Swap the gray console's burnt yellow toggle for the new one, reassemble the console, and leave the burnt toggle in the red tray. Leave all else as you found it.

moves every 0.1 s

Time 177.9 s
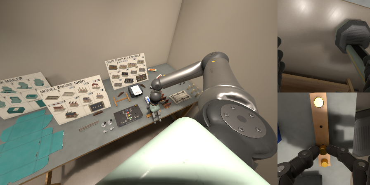C549 R527680344500600500542500409009t500484644i523587641m500511646r477582643e585563343 L363594213501600500582500558126t500576645i523426647m500426647r477426647e412487162 E466549

hold
R501501499m500492497
Rt500506498i500503498m500491496r500498501
Rt500507498m500489496r500497502
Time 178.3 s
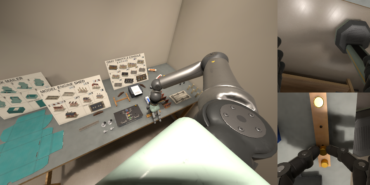C549 R527680344500600500542500409009t500485644i523587641m500511646r477582643e585564343 L363594213501600500582500558126t500576645i523426647m500426647r477426647e412488162 E466549

Rt500509497i500502499m500487495
R501499499t500510496m500485494r500497501
R501497499t500511496m500484493r500498501
Rt500509497m500487495
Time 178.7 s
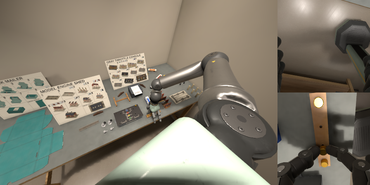C549 R527679344501600500542500409008t500485644i523589640m500511646r477578645e585563343 L363594213501600500582500558126t500576645i523426647m500426647r477426647e412488162 E466549

Rt500505498m500492497r500499501
R501499499t500504499m500494498r500501500
Ri500501499r500502499
R501500499i500502499r500503498
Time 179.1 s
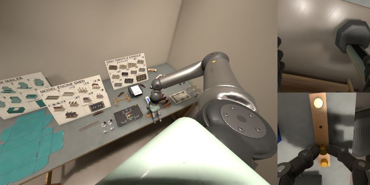C549 R527679344501600500542500409009t500485644i523589640m500511646r477579645e586563343 L363594213501600500582500558126t500576645i523426647m500426647r477426647e412487162 E466549

R501501500
R501502500i500499500r500502499
R500502499i500499500
Rt500505498i500499501m500493497
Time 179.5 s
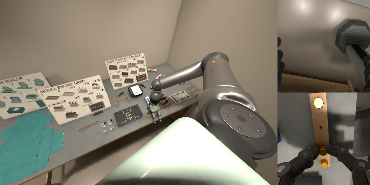C549 R527680344500600500542500409009t500485645i523588640m500511646r477582643e585564343 L363594213501600500582500558126t500576645i523426647m500426647r477426647e412488162 E466549

Rt500506497i500496502m500491496r500499501
Rt500507497i500495503m500489496r500497501
Rt500508497i500497501m500487495
Rt500510496i500497502m500485493r500497501
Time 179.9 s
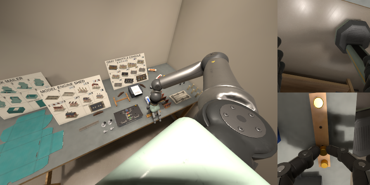C549 R527680344500600500542500409008t500485644i523585642m500511646r477579644e585564343 L363594213501600500582500558126t500576645i523426647m500426647r477426647e412488162 E466549

R501499499i500496502m500484493
R501497500i500495502
Rt500508497i500498501m500487495
Rt500505498i500498501m500492497r500499501
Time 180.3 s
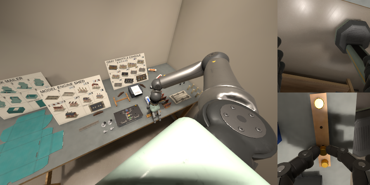C549 R527679344501600500542500409008t500485644i523581644m500511646r477578645e586563343 L363594213501600500582500558126t500576645i523426647m500426647r477426647e412487162 E466549

Rt500504499m500494498r500501500
Ri500499500r500502499
R500500499i500501499r500503498
R500501499
